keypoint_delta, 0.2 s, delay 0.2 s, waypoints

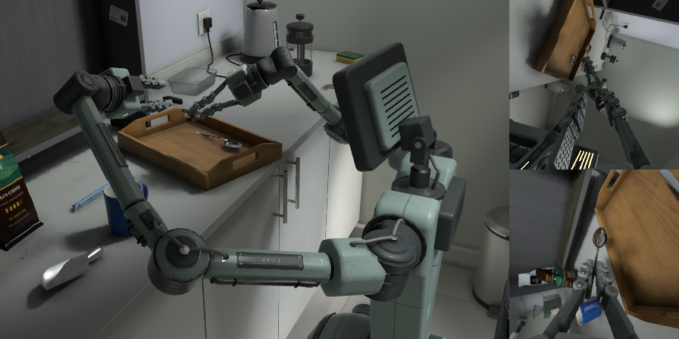R -148 514 1362, -87 50 2, 50 87 -4, 6. L -201 399 1166, 43 31 85, -34 -82 47, 30. Camera 666, -1 44 90, 100 1 0

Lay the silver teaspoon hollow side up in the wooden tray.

R501501497506511506514517514 L500501500500499500500500500
